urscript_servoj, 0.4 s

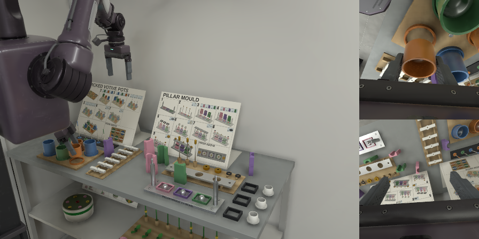R joints 148 -13 -135 84 -29 61 -161, 472 85 421, 0 0 -100, 0 100 0, 110. L joints 63 86 -108 124 -30 -17 63, 329 275 76, 24 -27 -93, 75 67 0, 55. Torso joints 871. Base. Camera -325 -970 729, 69 63 -37, 67 -75 -3
servoj([2.5910, -0.2312, -2.3631, 1.4677, -0.4987, 1.0697, -2.8093]) # right
rq_move(0) # right
servoj([1.0911, 1.5088, -1.8850, 2.1631, -0.5190, -0.2936, 1.0984]) # left
rq_move(127) # left
set_torso([0.871])
set_base([0.000, 0.000, 0.0000])

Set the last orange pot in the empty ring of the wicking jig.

servoj([2.5882, -0.2300, -2.3626, 1.4728, -0.4982, 1.0626, -2.8079]) # right
servoj([1.1408, 1.4691, -1.9861, 2.1230, -0.4611, -0.2936, 1.0813]) # left
rq_move(147) # left
set_torso([0.873])
